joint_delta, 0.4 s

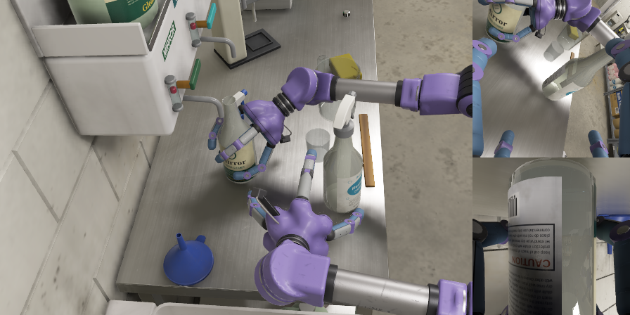R joints 51 22 33 -119 56 46, 917 -418 93, 82 42 -40, -7 76 65, 96, tips 0 -67 179, 63 0 179, 0 49 179, -33 0 179. L joints 63 -16 28 87 -105 122, 723 -179 181, -14 -87 -47, -18 -45 88, 195, tips 0 110 179, 110 0 179, 0 -110 179, -110 0 179. Camera 728 505 1093, 11 -67 -73, -99 -3 -13

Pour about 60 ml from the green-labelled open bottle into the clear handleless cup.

R500500500500500500448t500523495i467499491m500470489r528500485 L460498485571571444500
